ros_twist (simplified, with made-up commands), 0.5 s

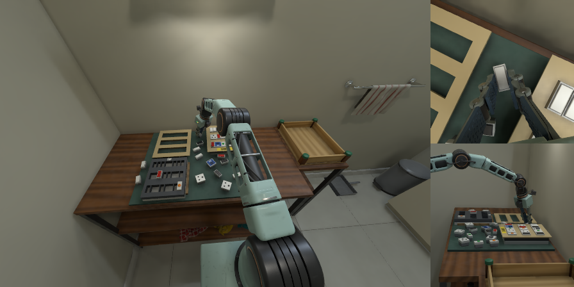R 781 182 59, 28 25 -93, 65 -76 0, 20. Base. Camera 2 129 710, 71 -5 -70, -8 -100 0

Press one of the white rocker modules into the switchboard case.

twist: {linear: {x: -0.096, y: 0.045, z: 0.126}, angular: {x: 0.00, y: 0.00, z: -0.22}}
gripper: {position: 0.010}
cmd_vel: {linear: {x: 0.000, y: 0.000}, angular: {z: 0.000}}
